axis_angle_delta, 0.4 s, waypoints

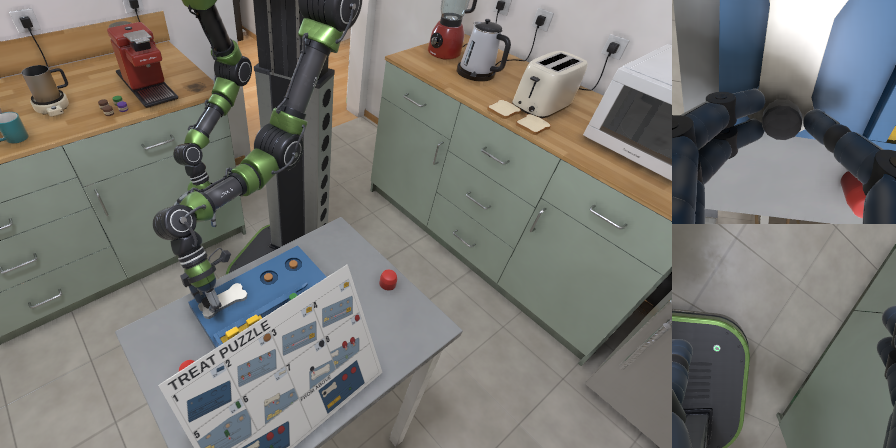R 278 -205 720, 32 -22 -92, 21 -93 29, 126, tips 0 -75 146, 12 74 147, -12 74 147. L 653 175 916, 0 -1 -100, 38 93 -1, 27, tips 0 22 145, 12 -22 147, -12 -21 146. Base. Camera 1088 693 1826, -65 -27 -71, -43 90 4

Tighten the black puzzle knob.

right position: 0.0 0.1 0.0; thumb: 0.0 0.0 0.0; index: 0.0 0.0 0.0; middle: 0.0 0.0 0.0
left position: -0.2 0.0 0.0; rotation: 0.01 0.01 1.00 51.7; gripper: 2.3; thumb: 0.0 -0.3 0.0; index: 0.0 0.5 0.0; middle: 0.0 0.4 0.0
base: 0.0 0.0 -0.1
